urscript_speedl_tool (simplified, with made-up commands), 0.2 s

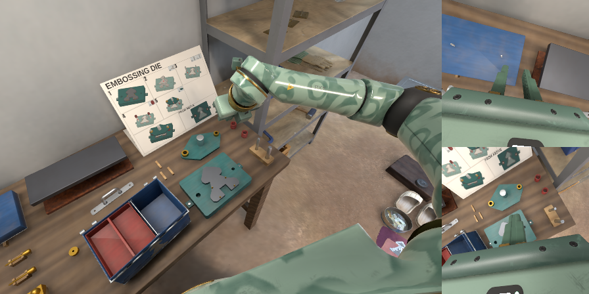R 23 413 442, -20 87 46, 92 0 40, 0. L -638 541 219, -34 86 38, 75 1 66, 28. Base. Camera 1500, 0 78 62, 100 0 0

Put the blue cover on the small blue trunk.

right: speedl(in_tool([0.000, 0.000, 0.000, 0.00, 0.00, 0.00]), a=5)
right: rq_move(255)
left: speedl(in_tool([0.044, -0.113, 0.164, -0.02, 0.19, 0.08]), a=5)
left: rq_move(190)
set_base([0.000, 0.000, 0.00])
